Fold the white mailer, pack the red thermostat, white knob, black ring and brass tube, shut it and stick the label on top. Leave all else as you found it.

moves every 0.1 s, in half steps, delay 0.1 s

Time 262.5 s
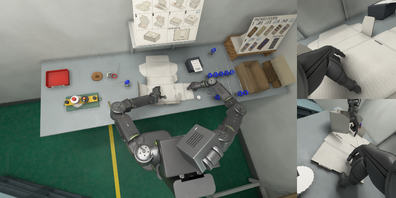C572 R623780360482598493402483506022t513514592i514561591m505536563r492534556l482533550e674716299 L555780352541591504508501400063t513513602i513412604m506463562r491466556l482467550e476714293

R494498499t502509497
hold
Rt502509497
Rt503510497
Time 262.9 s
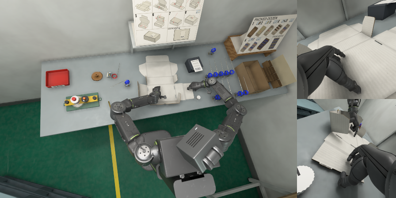C572 R624780360482598493402483506021t513515591i514561591m505536563r492534556l482533550e674716299 L555780352541591504508501400063t513513602i513412604m506463562r491466556l482467550e476714293

hold
R489492498 Lt498487503
R487480498
R483466497
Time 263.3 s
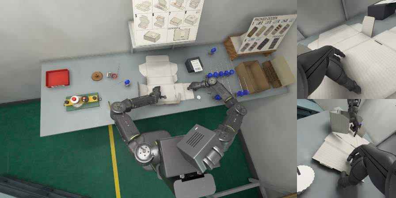C572 R624780360482598493402483506020t513516591i514561591m505536563r492534556l482533550e675715299 L555780352541591504508501400063t513513602i513412604m506463562r491466556l482467550e476714293

R477456496t502509498
R469452496
R460452495
R452458493
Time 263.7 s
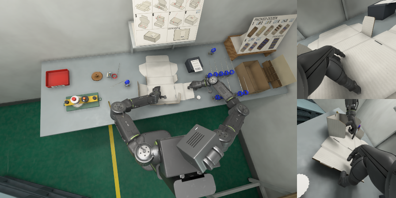C572 R622773360483598493402483506020t514516590i514561591m505536563r492534556l482533550e676712299 L555780352541591504508501400063t513513602i513412604m506463562r491466556l482467550e476714293

R444468492t502508499
R439480491 Li499513503
R439494491
R452512493498500498500
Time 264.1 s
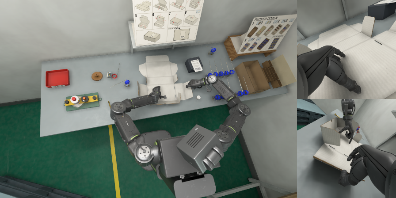C572 R614766359483598493402483507016t514520588i514561591m505536563r492534556l482533550e676711300 L555780352541591504508501400063t513513602i513412604m506463562r491466556l482467550e476714293

R472534493499500492500
R491542496498500490500t501498504
R499538496t499492506
Rt499493504m500500502
